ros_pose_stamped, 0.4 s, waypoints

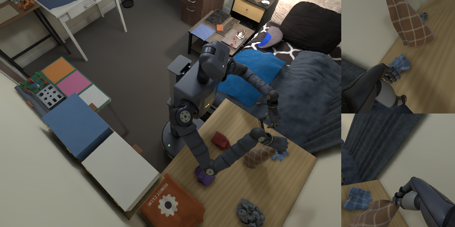R 573 1 309, 31 14 -94, 83 45 34, 0, tips 14 42 125, 21 48 125, 6 50 127, -13 47 122, -27 49 109. L 504 246 83, 5 -3 -100, -82 57 -5, 46, tips 15 -16 124, 21 -77 125, 4 -77 125, -12 -78 121, -28 -80 109. Base. Camera 301 -566 1310, -29 33 -90, 79 62 -3
right_pose: {position: {x: 0.5735, y: 0.0013, z: 0.3090}, orientation: {x: 0.507, y: 0.845, z: 0.142, w: 0.096}}
right_gripper: {position: 0.0000}
right_thumb: {thumb_x: 0.0138, thumb_y: 0.0422, thumb_z: 0.1255}
right_index: {index_x: 0.0215, index_y: 0.0483, index_z: 0.1249}
right_middle: {middle_x: 0.0060, middle_y: 0.0498, middle_z: 0.1267}
right_ring: {ring_x: -0.0127, ring_y: 0.0472, ring_z: 0.1219}
right_little: {little_x: -0.0272, little_y: 0.0489, little_z: 0.1093}
left_pose: {position: {x: 0.5042, y: 0.2456, z: 0.0833}, orientation: {x: -0.463, y: 0.886, z: -0.023, w: 0.014}}
left_gripper: {position: 0.0460}
left_thumb: {thumb_x: 0.0148, thumb_y: -0.0163, thumb_z: 0.1243}
left_index: {index_x: 0.0211, index_y: -0.0774, index_z: 0.1253}
left_middle: {middle_x: 0.0041, middle_y: -0.0772, middle_z: 0.1253}
left_ring: {ring_x: -0.0120, ring_y: -0.0782, ring_z: 0.1212}
left_little: {little_x: -0.0276, little_y: -0.0799, little_z: 0.1093}
base: {forward: 0.0000, left: 0.0000, turn_left: 0.000}

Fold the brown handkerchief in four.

right_pose: {position: {x: 0.6622, y: -0.0074, z: 0.3337}, orientation: {x: 0.521, y: 0.826, z: 0.178, w: 0.122}}
right_gripper: {position: 0.0001}
right_thumb: {thumb_x: 0.0197, thumb_y: 0.0807, thumb_z: 0.1061}
right_index: {index_x: 0.0185, index_y: 0.0292, index_z: 0.1149}
right_middle: {middle_x: 0.0049, middle_y: 0.0367, middle_z: 0.1195}
right_little: {little_x: -0.0271, little_y: 0.0489, little_z: 0.1093}
left_pose: {position: {x: 0.5043, y: 0.2456, z: 0.0832}, orientation: {x: -0.463, y: 0.886, z: -0.023, w: 0.014}}
left_gripper: {position: 0.0463}
left_thumb: {thumb_x: 0.0149, thumb_y: -0.0159, thumb_z: 0.1243}
left_index: {index_x: 0.0211, index_y: -0.0781, index_z: 0.1253}
left_middle: {middle_x: 0.0040, middle_y: -0.0775, middle_z: 0.1253}
left_ring: {ring_x: -0.0120, ring_y: -0.0780, ring_z: 0.1212}
left_little: {little_x: -0.0275, little_y: -0.0797, little_z: 0.1093}
